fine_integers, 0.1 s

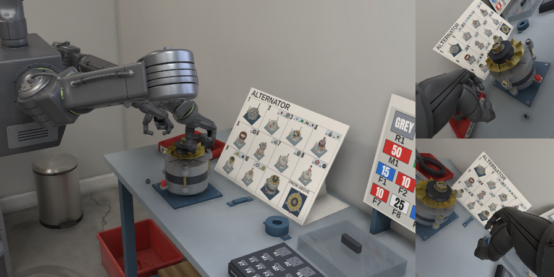R 454 -171 223, 0 0 -100, 98 18 0, 13, tips 14 21 90, 14 57 92, 6 37 62, -8 33 56, -18 33 50. L 456 116 153, -2 -1 -100, -92 39 1, 15, tips 14 -20 90, 14 -59 91, 6 -37 62, -8 -34 55, -18 -33 50. Base. Camera -136 -1307 795, 44 81 -39, 88 -48 0
45423,-17105,22263,20126,24122,33,1291,1402,2135,9033,1420,5712,9163,564,3659,6198,-842,3341,5558,-1807,3303,4973,45591,11550,15278,17229,-26041,2,1529,1372,-1987,9021,1427,-5879,9124,552,-3672,6191,-808,-3405,5524,-1785,-3289,4996,0,0,0

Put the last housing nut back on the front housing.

45437,-17107,22250,20133,24117,33,1295,1416,2113,9084,1391,5793,9161,565,3660,6209,-849,3338,5490,-1745,3309,4911,44256,11464,14976,19900,-24154,-37,1524,1396,-2052,9027,1429,-5885,9120,555,-3653,6135,-807,-3409,5484,-1767,-3290,5000,18,12,2
